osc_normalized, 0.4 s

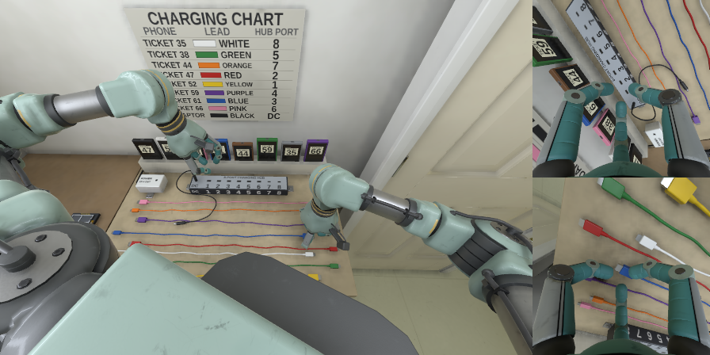R 389 34 21, 0 0 -100, -39 92 0, 25, tips 0 -21 132, 18 10 132, -18 11 133. L 380 366 173, 24 -17 -96, -91 -38 -16, 26, tips 0 21 147, 18 -11 146, -18 -11 146. Base. Head 27 50. Camera 94 38 596, 57 29 -77, 45 -89 0

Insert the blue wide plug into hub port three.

[-0.002, -0.001, -0.106, 0.000, 0.000, 0.000, 0.65, 0.000, 0.000, 0.000, 0.000, 0.000, 0.000, 0.000, 0.000, 0.000, 0.018, -0.449, 0.039, -0.094, -0.271, -0.610, 0.64, 0.000, 0.000, 0.000, 0.000, 0.000, 0.000, 0.000, 0.000, 0.000, 0.000, 0.000, 0.000, 0.000, 0.000]
